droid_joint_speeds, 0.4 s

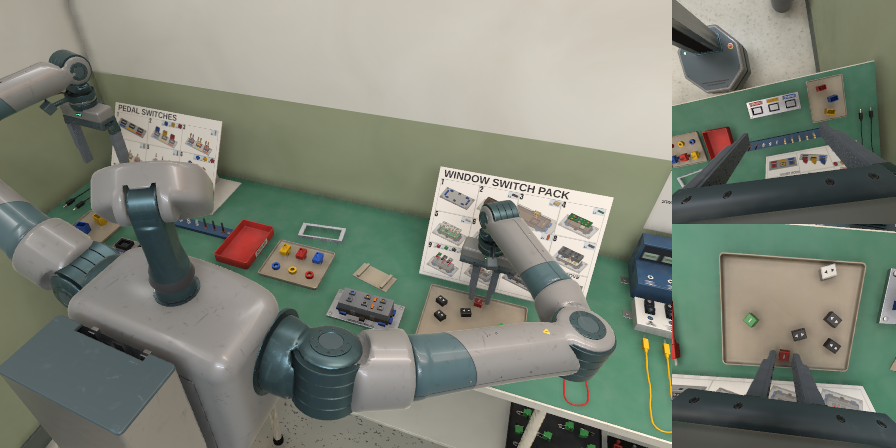R joints 75 57 -77 96 82 -91 38, 613 -399 38, 0 0 -100, 1 100 0, 29. L joints 1 112 9 101 114 -95 13, 436 587 301, 0 0 -100, 0 100 0, 128. Torso joints 659. Base. Camera -295 -442 992, 69 34 -64, 42 -91 -3

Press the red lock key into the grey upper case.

[-0.03, 0.00, 0.00, -0.01, -0.02, 0.03, 0.00, 0.77, 0.00, 0.00, 0.00, 0.00, 0.00, 0.00, 0.00, 0.00, 0.000, 0.000, 0.000, 0.000]
